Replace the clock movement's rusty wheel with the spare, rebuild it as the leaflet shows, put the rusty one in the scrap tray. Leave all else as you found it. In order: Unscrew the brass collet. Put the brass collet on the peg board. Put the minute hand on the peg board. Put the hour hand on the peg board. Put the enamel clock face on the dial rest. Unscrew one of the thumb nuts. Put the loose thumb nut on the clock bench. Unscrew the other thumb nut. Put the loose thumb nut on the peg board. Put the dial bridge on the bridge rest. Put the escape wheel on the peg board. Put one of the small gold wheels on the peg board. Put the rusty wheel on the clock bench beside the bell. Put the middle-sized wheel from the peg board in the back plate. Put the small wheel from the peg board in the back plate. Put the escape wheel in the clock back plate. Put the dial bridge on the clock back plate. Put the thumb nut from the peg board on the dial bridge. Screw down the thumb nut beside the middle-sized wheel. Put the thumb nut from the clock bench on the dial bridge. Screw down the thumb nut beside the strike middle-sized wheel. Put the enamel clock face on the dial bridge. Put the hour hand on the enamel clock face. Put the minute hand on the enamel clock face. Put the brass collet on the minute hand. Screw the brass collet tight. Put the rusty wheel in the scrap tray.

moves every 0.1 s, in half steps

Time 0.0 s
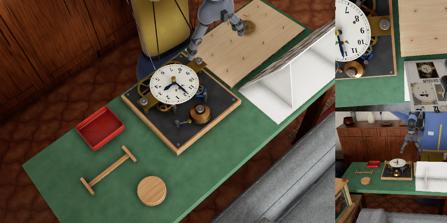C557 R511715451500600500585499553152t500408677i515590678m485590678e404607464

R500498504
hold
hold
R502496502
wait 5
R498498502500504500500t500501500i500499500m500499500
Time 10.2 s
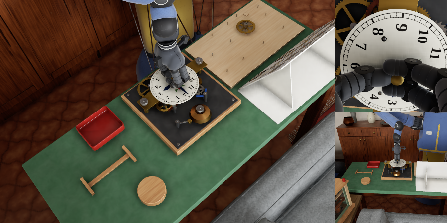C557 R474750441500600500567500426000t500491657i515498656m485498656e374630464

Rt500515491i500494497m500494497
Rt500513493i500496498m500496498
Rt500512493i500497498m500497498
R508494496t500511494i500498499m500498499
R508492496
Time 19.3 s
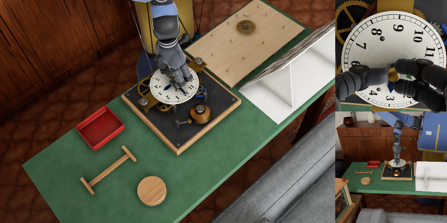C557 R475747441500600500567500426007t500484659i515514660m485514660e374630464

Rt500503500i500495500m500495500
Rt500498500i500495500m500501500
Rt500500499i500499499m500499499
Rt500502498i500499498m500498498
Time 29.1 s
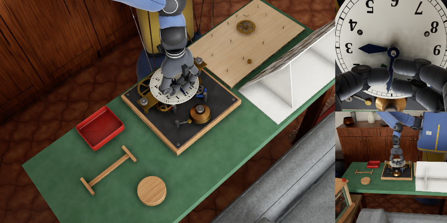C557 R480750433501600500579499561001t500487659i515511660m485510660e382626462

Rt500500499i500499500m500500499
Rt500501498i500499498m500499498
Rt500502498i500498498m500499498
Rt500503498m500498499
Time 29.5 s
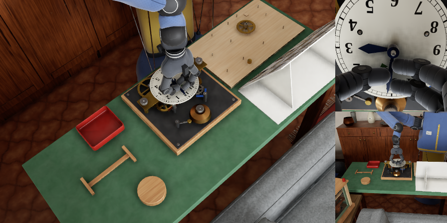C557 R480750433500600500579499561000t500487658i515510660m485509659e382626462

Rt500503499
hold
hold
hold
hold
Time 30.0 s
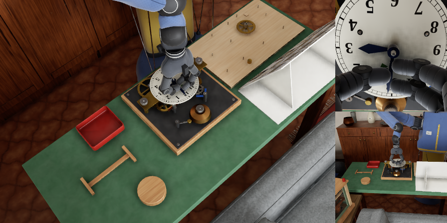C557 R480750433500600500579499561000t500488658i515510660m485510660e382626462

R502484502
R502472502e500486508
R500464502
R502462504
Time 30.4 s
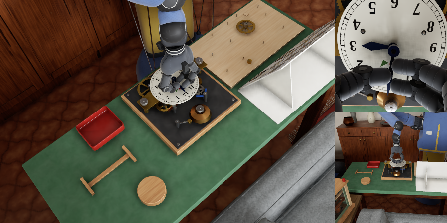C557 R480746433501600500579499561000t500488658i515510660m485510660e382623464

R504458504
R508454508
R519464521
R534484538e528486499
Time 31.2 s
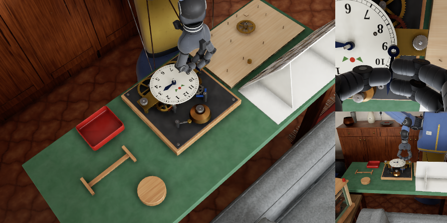C557 R496740449500600500579500562000t500488658i515510660m485510660e395617464

R573522577e569506481
R573528575e571512481
R571530573502498498500e571516481
R571534573e577516483
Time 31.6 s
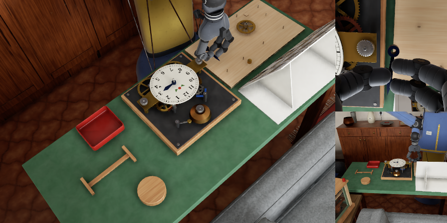C557 R512746465500600500578500563000t500488658i515510660m485510660e412618461

R571536573500498498500e583518486
R571536573e587522488
R571534573e587524490
R569536573i500498499m500497498e588524494
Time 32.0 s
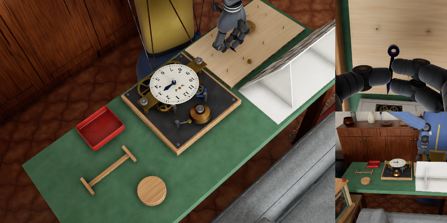C557 R528754481500600500577500563000t500488658i515510660m485510660e433621459

R565534567500498498500
R557534559
R540538542
R523542525
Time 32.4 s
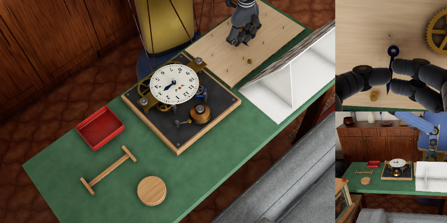C557 R539762492500600500577500564000t500488658i515509660m485509659e451627459

R508540510e520528491
R502536504500498500500
R500522502
R500508502
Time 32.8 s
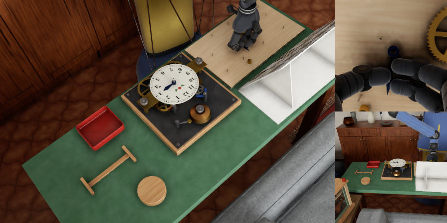C557 R541771494500600500576500565000t500488658i515509660m485509659e455631457

R500502504
hold
hold
R502498502
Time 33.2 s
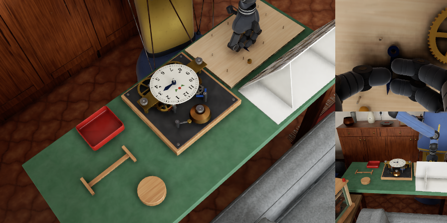C557 R541771494500600500576500565000t500488658i515509660m485509659e455632457

hold
hold
hold
R500500502
hold
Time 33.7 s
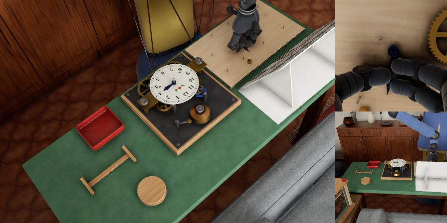C557 R541772494500600500576500565000t500488658i515509660m485509659e455632457

R502502502
R502498502
hold
R500498502
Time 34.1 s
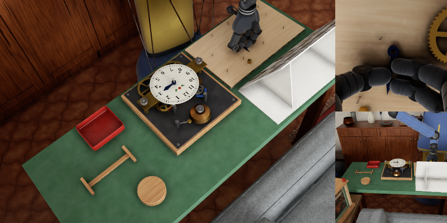C557 R541772494500600500576500565000t500488658i515509660m485509659e455632457

hold
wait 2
Rt500501500m500498499
Rt500501500i500499500m500499500
Rt500498500i500502500m500502500
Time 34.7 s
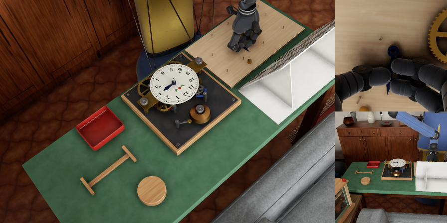C557 R541772494500600500576500565000t500488658i515509660m485509659e455632457

Rt500497500i500503500m500503500
Rt500495500i500505500m500505500
Rt500492500i500509500m500509500
Rt500492500i500509500m500509500
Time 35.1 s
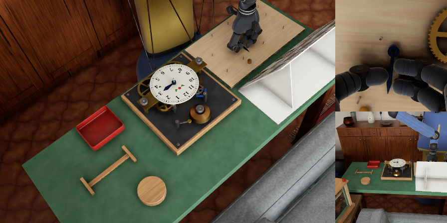C557 R541772494500600500576500565008t500483658i515514660m485514659e455632457

hold
Ri500504500
hold
hold
Rt500499500
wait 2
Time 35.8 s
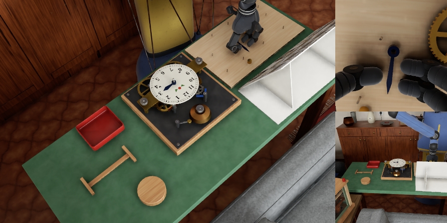C557 R541772494500600500576500565021t500477658i515521660m485521659e455632457

hold
R502482502
R500466502
R496460500500502500500
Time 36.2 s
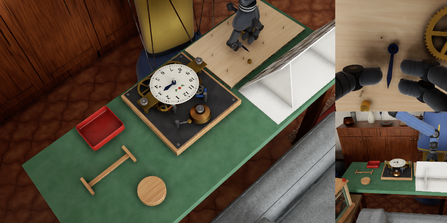C557 R541767494500600500576500565021t500477658i515521660m485521659e454630458

R488460493500504500500
R471462477500518500500
R454466460500532500500e428486493
R438464449500542500500e412486494
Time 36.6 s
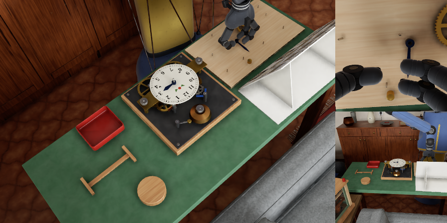C557 R533759487501600500587499550021t500477658i515521660m485521659e442626457

R430460445500546502500e400490494
R428462443500548502500e400496496
R431462441500550502500e402494502
R429460441500550502500e404494506
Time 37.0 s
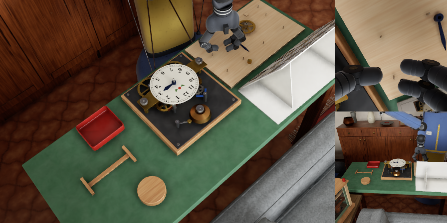C557 R519752475501600500598499519021t500477658i515521660m485521659e420624457

R429462441500548502500e406498508
R429464441500548502500e410502508
R427470439498550502500e413506510
R425476439498552502500e417510510
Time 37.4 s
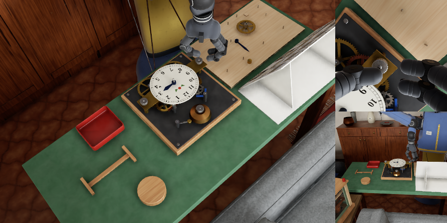C557 R500744459501600500597499476021t500477658i515521660m485521659e399624459

R423482439500552502500e419514512
R425486439500552502500e423518513
R425486439498552502500e429520513
R425484439498552502500e433518513
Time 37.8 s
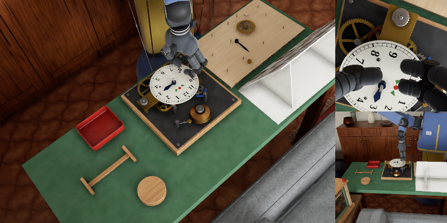C557 R485742447501600500583500444021t500477658i515521660m485521659e381627463

R429486441498550502500e439518513
R440494451498540502500e454518510
R456504464498530502500e468520505
R475522479498516502500e484522495
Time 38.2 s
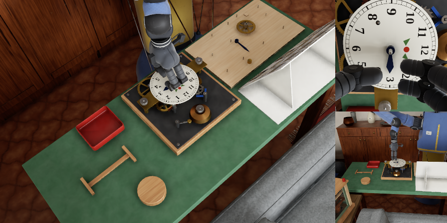C557 R470742435501600500560500420021t500477658i515521660m485521659e369631465

R490540494e496524490
R498544500
R500536502
R500520502500500500500
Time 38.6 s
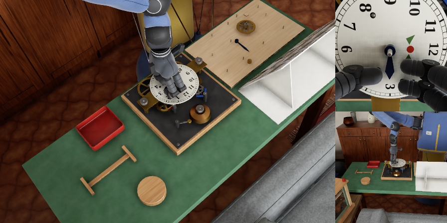C557 R469751434500600500559500420021t500477658i515521660m485521659e369635463

R500508504
R502502504
hold
R502498502
hold
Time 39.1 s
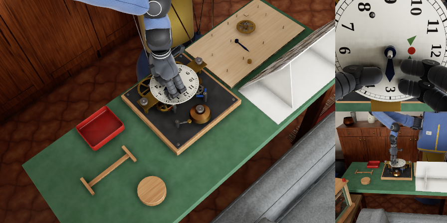C557 R469752434500600500559500420021t500477658i515521660m485521659e369636462

hold
Rt500504500i500496500m500497500
Rt500505500m500496500
Ri500495500
Rt500504500i500495500m500496500
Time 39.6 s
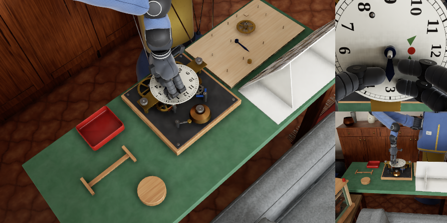C557 R469752434500600500559500420013t500481658i515517660m485517659e369636462

Ri500495500m500496500
Rt500503500i500495500m500496500
Rt500503500i500495500m500496500
Rt500504500i500495500m500496500
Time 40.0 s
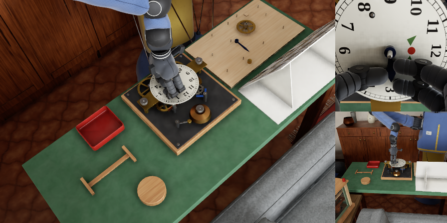C557 R469752434500600500559500420005t500485658i515511660m485513659e369636462

Rt500504500i500495500m500496500
Rt500499500i500500499m500496501
Rt500500499i500500499m500499500
R500500502t500503498i500498499m500498499
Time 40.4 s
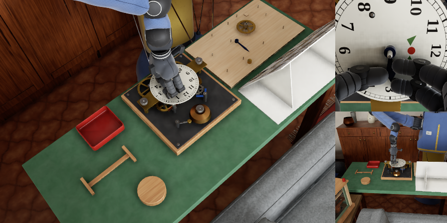C557 R469752434500600500559500420003t500485659i515510660m485511660e369636462

Rt500505497i500497499m500498498
R502500504t500504498i500498499m500499498
hold
Ri500497499m500498498
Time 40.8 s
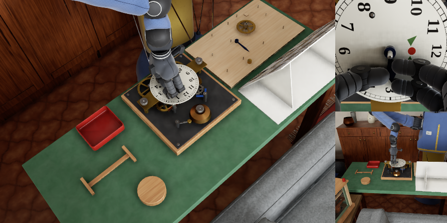C557 R469752434500600500559500420002t500486658i515510659m485511659e369637462

R500498502t500502499i500498499m500499499
hold
hold
hold
R502484502
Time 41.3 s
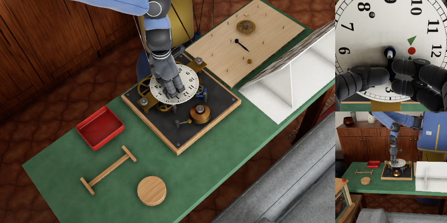C557 R469752434500600500559500420002t500486658i515510659m485512659e369637462

R502472502
R502466504
R502464504
R500460502
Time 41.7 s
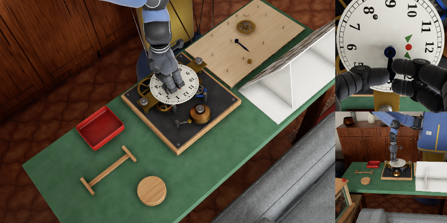C557 R469746434500600500559500420002t500486658i515510660m485512659e369634464

R502458502e500480510
R508458510500498500500e504476510
R515464521500494500500e511464515
R530482539500482502500e528458511
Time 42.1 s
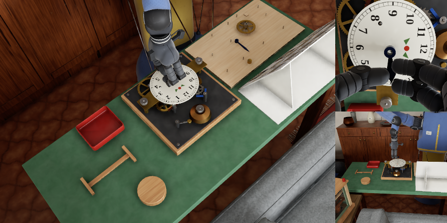C557 R472737437500600500563500422002t500486658i515510660m485512659e369627467

R545500560500470502500e536470502
R557512577500462500500e540484492
R560516585502456500500e545492486
R562516587502452500500e553492484
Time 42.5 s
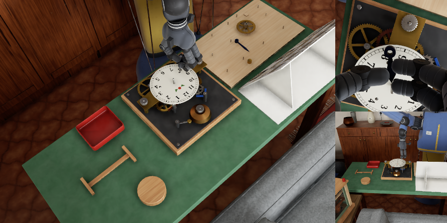C557 R484740454499600500583500445002t500486658i515510660m485512659e380621466

R564518587502452498500e553506478
R564520587502452498500e557512474
R564524587500454498500
R564528585500456498500
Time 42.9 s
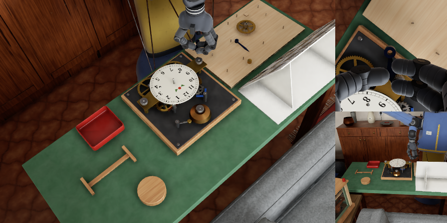C557 R498746472500600499597500478002t500486658i515510660m485512659e396621462

R562530585502456500500e581506482
R562532585502456500500e587504486
R562534585502456498500e589508486
R560536583502456498500e591512488
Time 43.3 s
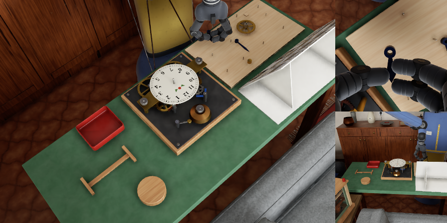C557 R512753490499600500599501511002t500486658i515510660m485512659e417621459

R559534581502456498500e594514492
R557534577502460498500e592518494
R551534568500464498500e586520496
R536538550500476498500e564528493
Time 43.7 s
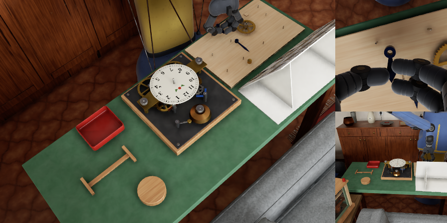C557 R522761505500600500593501538002t500486658i515510660m485512659e440623458

R519540529502488498500e538532490
R507540512e521536487
R502536504
R500522502
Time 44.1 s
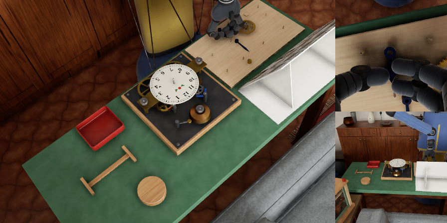C557 R525771508500600501591500542002t500486658i515510660m485512659e447629456

R502508502
R502502502498500500500
hold
hold
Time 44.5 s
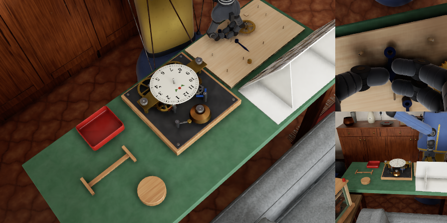C557 R525771508500600500591500542002t500486658i515510660m485512659e448631456

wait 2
R502500502
hold
R500502504
hold
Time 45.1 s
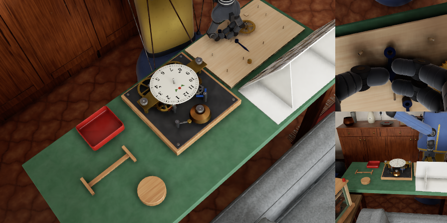C557 R525772508500600500591500542002t500486658i515510659m485512659e448631456

R502498502
hold
R500498502
Ri500497498m500499500
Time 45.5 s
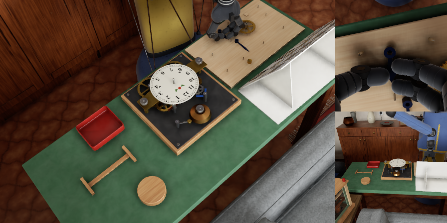C557 R525772508500600500591500542002t500486658i515510659m485512659e448631456

hold
hold
Rt500501500m500499500
Ri500499499
Rt500499500i500501500m500501500
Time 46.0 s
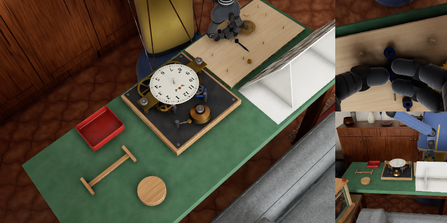C557 R525772508500600500591500542002t500486658i515510659m485512660e448631456

Rt500498500i500502500m500502500
Rt500496500i500504500m500504500
Rt500495500i500505500m500505500
Rt500492500i500510500m500508500
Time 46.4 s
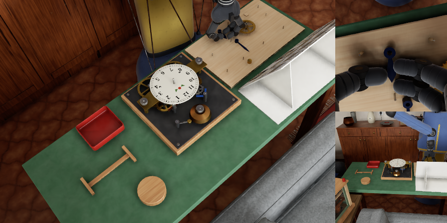C557 R525772508500600500591500542008t500483658i515513659m485515659e448631456

hold
Ri500506501
hold
R502496502t500500501m500501501
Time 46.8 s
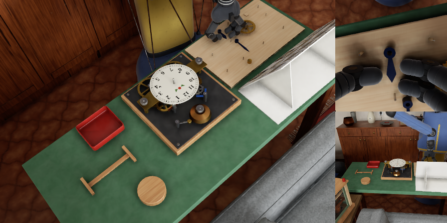C557 R525772508500600500591500542021t500477658i515521660m485521659e448631456

hold
Ri500501500
hold
hold
R500482504
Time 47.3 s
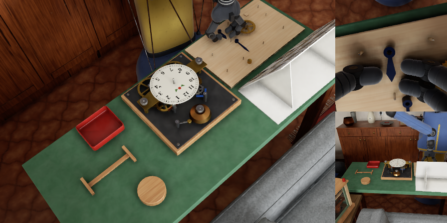C557 R525771508500600500591500542022t500477659i515522660m485522660e448631456

R500466502
R498458498
R492456492500498500500
R479456471500484500500e438474503
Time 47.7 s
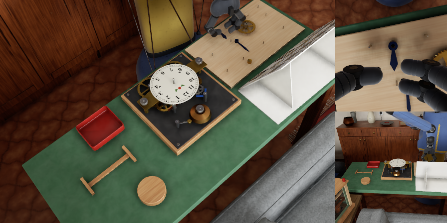C557 R523762506501600500589499545022t500477659i515522660m485522660e443626458

R464458450502466498500e410476502
R453456436502456498500e388484499
R447454426502452498500e384488505
R445454424502452498500e385488511
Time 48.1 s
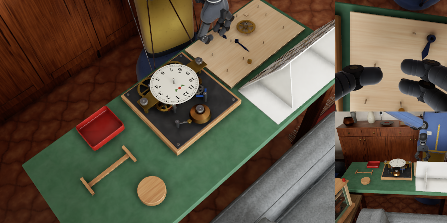C557 R512753491503600502569496572022t500477659i515522660m485522660e420621459

R447454426502452498500e395488515
R447462426502452500500e409492516
R447470426500454500500e423498515
R447478426500456500500e433500513
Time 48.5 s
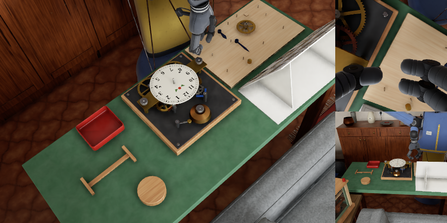C557 R502746476503600505543494590022t500477659i515522660m485522660e399619462

R445482424500456502500e443500514
R443484421498452502500e449500514
R442484419498448502500e453498516
R441482419498446502500e459496516
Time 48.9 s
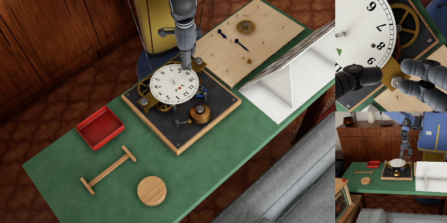C557 R487742456501600506502494600022t500477659i515522660m485522660e386619466

R443482419498448502500e465496514
R451484430498456502500e473494511
R460488444496466502500e482494509
R476502465496478502500e490504500
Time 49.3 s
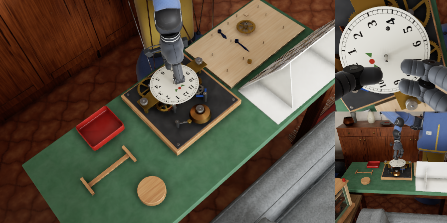C557 R477740442499600506474494596022t500477659i515522660m485522660e379618469

R489514483498490502500e493524488
R496512496e495524488
hold
hold
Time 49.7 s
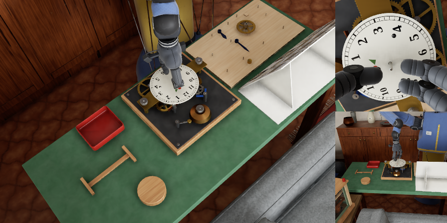C557 R475742439499600505470494595022t500477659i515522660m485522660e378621467

hold
hold
hold
Rt500496503i500504503m500504503
Rt500474512i500525513m500526512
